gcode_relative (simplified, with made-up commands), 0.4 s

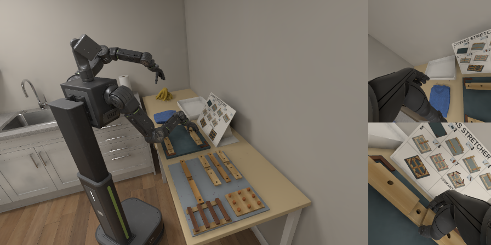R 553 -332 878, 0 0 -100, 76 -65 1, 35, tips 13 15 104, 17 62 106, 3 62 105, -11 62 102, -24 58 92. L 551 -91 1277, 0 0 -100, -100 0 0, 81, tips 13 10 103, 18 -89 104, 3 -90 105, -11 -90 102, -24 -88 86. Base. Camera -558 -986 1682, 74 48 -48, 50 -86 -8

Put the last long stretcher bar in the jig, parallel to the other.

T1 G91 G1 X18.2 Y-13.9 Z-9.6 A-0.7 B0.2 C-1.1 S20.0
